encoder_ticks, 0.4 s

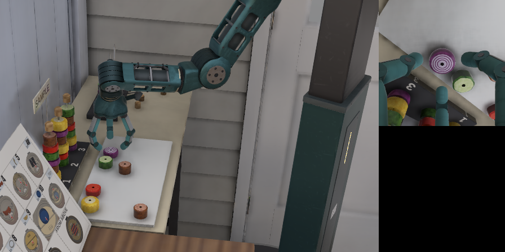R joints -50 24 74 -40 -102 -88, 409 278 56, 0 0 -100, -64 76 0, 59, tips 0 -37 153, 33 19 153, -32 19 153. Torso joints 727. Base. Camera -451 1400 894, 42 -77 -48, -86 -51 6
1484,2324,2888,1588,885,1048,59,0,-37,153,33,19,153,-32,19,153,727,0,0,2048

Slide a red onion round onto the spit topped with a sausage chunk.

1483,2326,2816,1596,939,1094,45,0,-30,153,26,15,153,-25,15,153,727,0,0,2048
